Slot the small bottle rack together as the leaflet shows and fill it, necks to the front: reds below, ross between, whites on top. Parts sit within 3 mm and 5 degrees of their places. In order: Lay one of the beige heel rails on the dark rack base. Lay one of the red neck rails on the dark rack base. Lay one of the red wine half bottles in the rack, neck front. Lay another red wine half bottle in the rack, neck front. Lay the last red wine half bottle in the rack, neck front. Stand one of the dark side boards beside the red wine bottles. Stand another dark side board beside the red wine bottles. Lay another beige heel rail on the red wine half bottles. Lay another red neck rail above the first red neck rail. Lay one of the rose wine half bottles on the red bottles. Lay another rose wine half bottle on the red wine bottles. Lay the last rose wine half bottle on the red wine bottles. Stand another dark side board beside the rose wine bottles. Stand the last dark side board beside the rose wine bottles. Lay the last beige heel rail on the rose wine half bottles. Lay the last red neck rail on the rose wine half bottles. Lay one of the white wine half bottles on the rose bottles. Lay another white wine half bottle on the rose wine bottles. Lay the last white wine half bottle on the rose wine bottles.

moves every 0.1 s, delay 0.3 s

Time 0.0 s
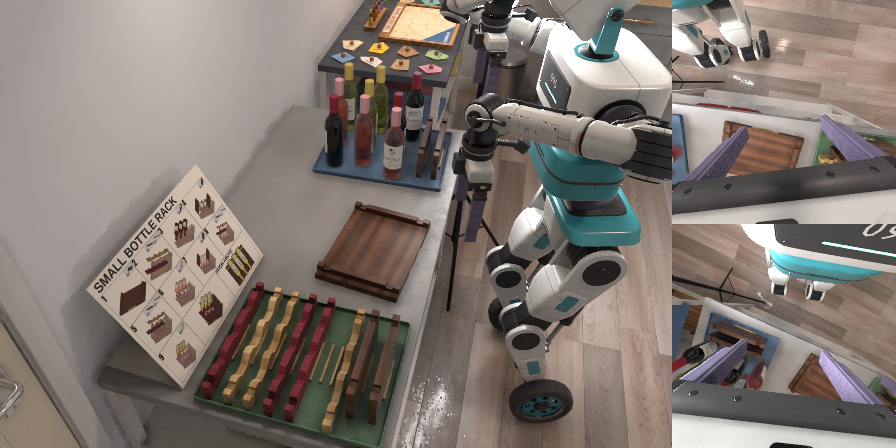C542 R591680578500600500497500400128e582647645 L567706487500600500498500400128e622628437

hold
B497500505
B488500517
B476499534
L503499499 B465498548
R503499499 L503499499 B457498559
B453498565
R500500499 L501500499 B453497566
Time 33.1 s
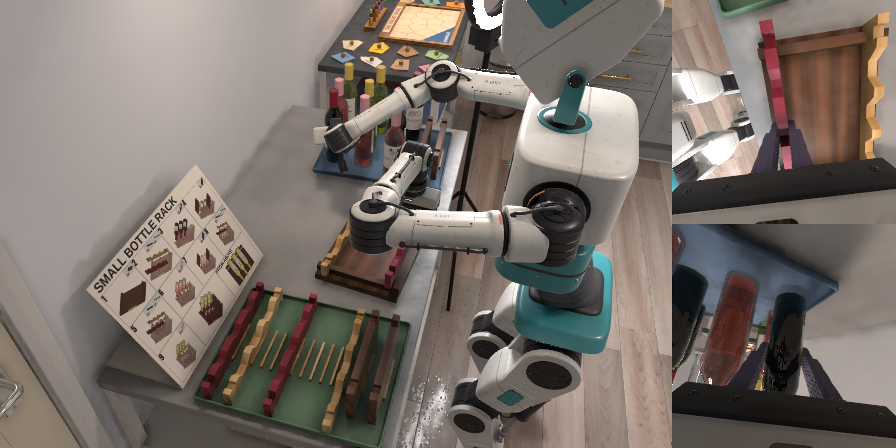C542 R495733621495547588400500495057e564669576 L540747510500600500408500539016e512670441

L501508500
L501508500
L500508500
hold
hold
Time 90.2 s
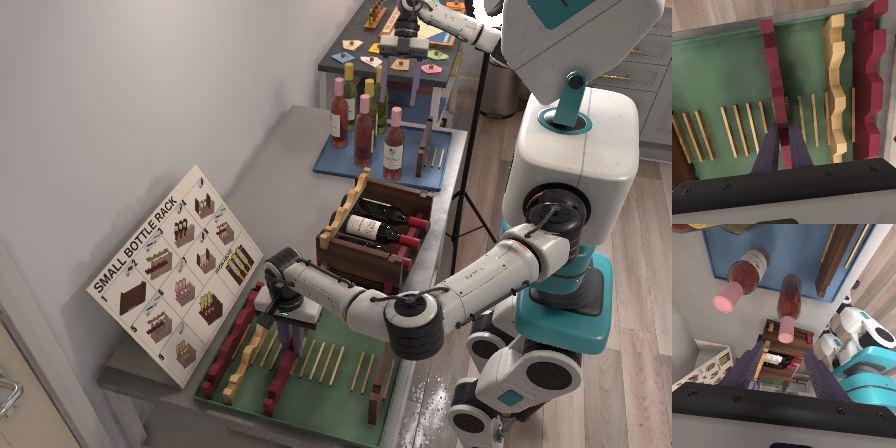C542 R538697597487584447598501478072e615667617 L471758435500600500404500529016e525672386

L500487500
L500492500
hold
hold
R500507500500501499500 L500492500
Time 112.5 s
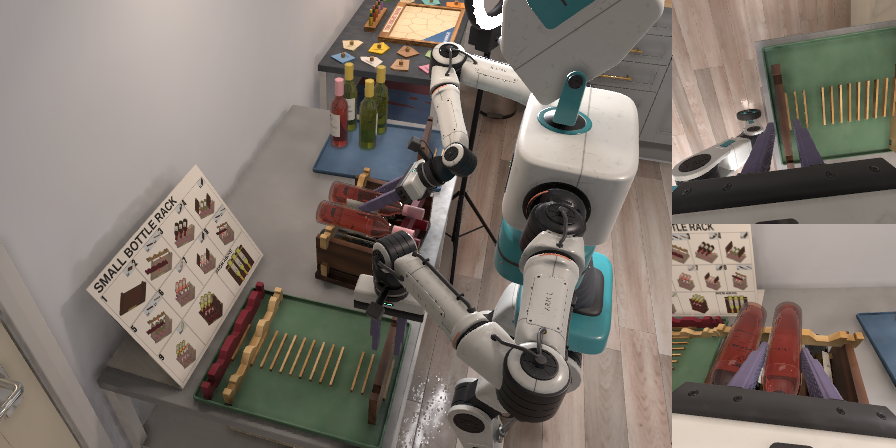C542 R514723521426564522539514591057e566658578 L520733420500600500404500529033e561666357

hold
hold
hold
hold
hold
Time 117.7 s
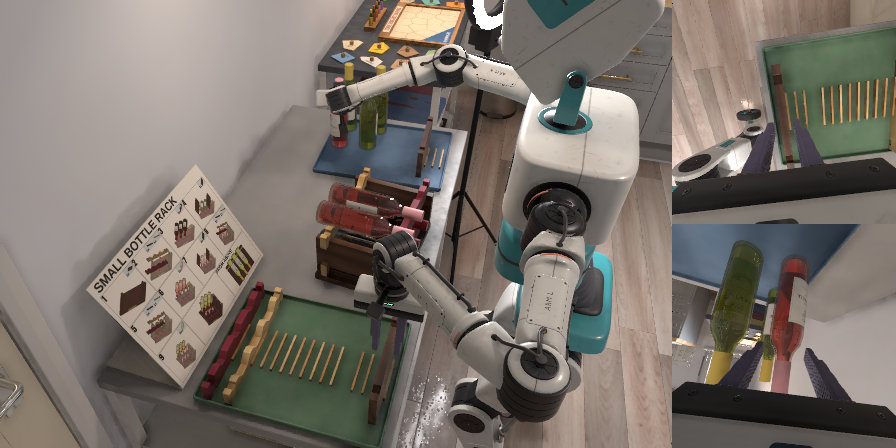C542 R499721647501547588400500501072e570663585 L520733420500600500404500529033e561666357

R500519500
R500512500
R499506500
hold
R500500500
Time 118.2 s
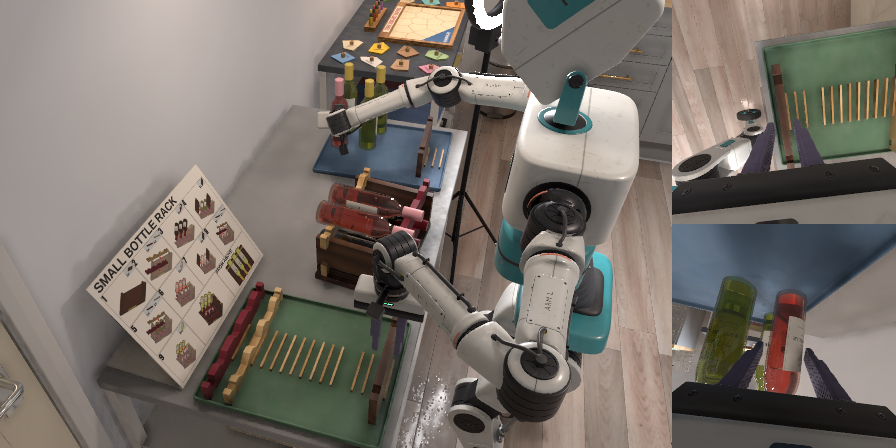C542 R499737647501547588400500501072e568675581 L520733420500600500404500529033e561666357

R501499500500500500460
R500499500500500500460
R500500500500500500460
R500501500500500500460
R500500500500500500490
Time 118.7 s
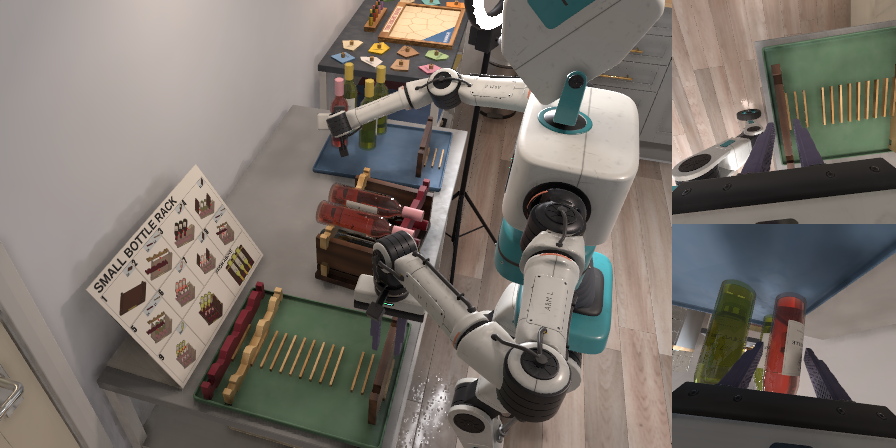C542 R499738647501547588400500501071e567676580 L520733420500600500404500529033e561666357

R500497500500500500490
R500492500500500500490
R500487500 L500500500
R500483501
R500487499
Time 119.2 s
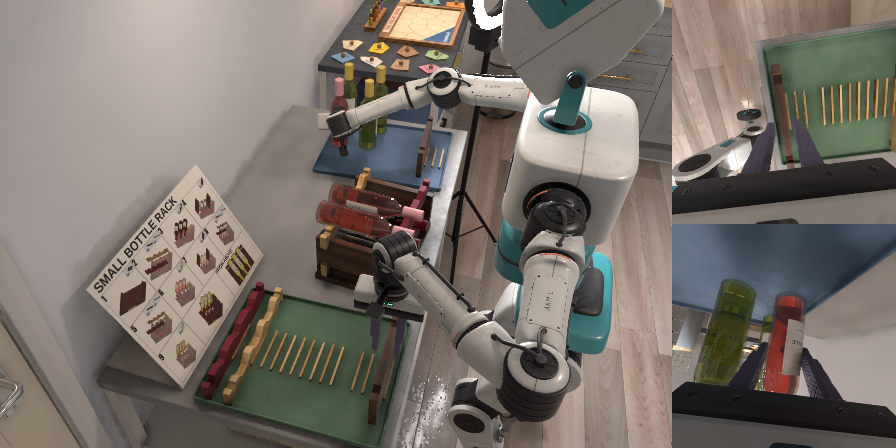C542 R499737646501547588400500501057e567676580 L520733420500600500404500529033e561666357

R500493499
hold
hold
hold
hold
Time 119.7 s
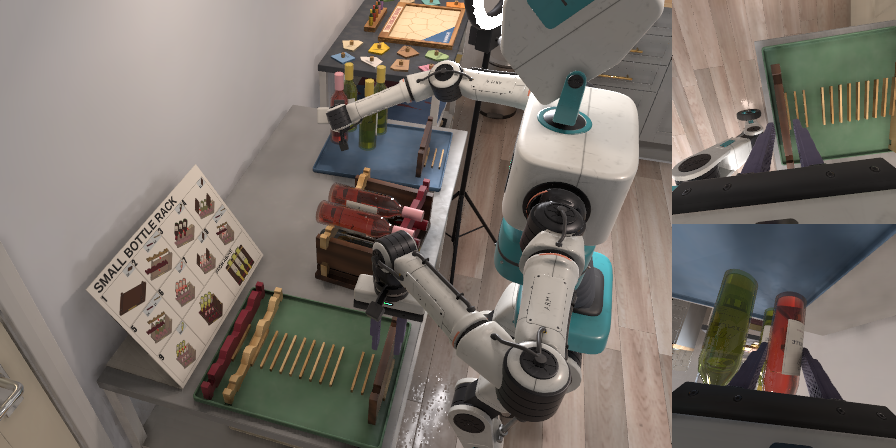C542 R499733646501547588400500501057e568672582 L520733420500600500404500529033e561666357

hold
hold
R500497499
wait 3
R500490498500500501500 L500506500
R500482493499501503500 L500512500
R500479478496504511500 L501520499
R500482460493506519500 L501526499
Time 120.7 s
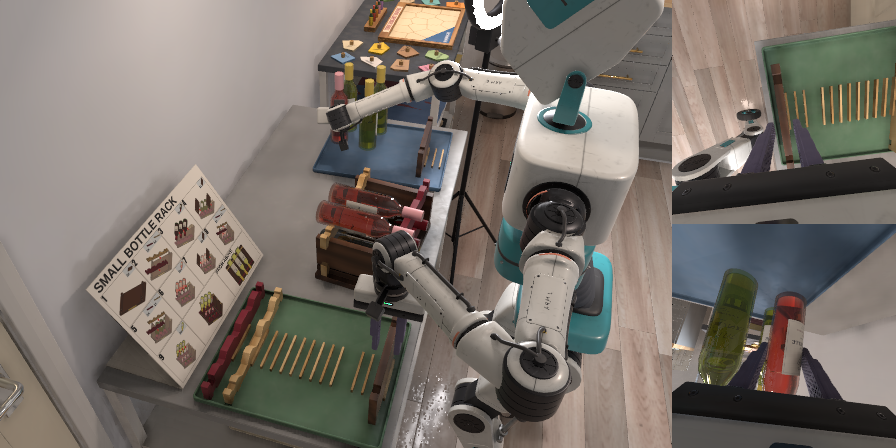C542 R499732646501547588400500501057e568672582 L520733420500600500404500529033e561666357

R501482452491508522500 L500525499
R502483450490510523500 L500520500
R502485449489511524500 L500514500
R503486449488511523500 L500509500500500500467
R504486451487511522500
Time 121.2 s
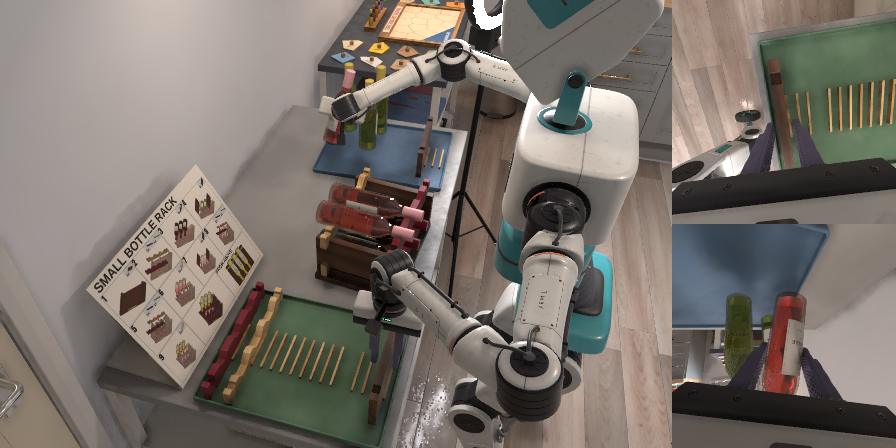C542 R499723629493556582405471512057e572661589 L520745420500600500404500529033e560666357

R506488452487512521500
R508489454486513521500
R509490455486514520500
R510492456485514519500
R512493456484514519500
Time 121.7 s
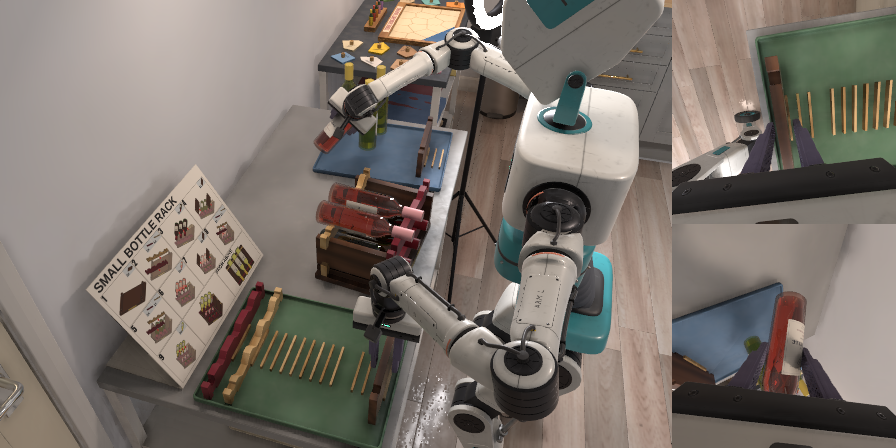C542 R501716602482569570430441541057e576655592 L520749420500600500404500529027e559666358

R513494458484515518500
R514494458484516517500
R515495459483516516500
R515495460482516515500
R516496460481516514500e502497501
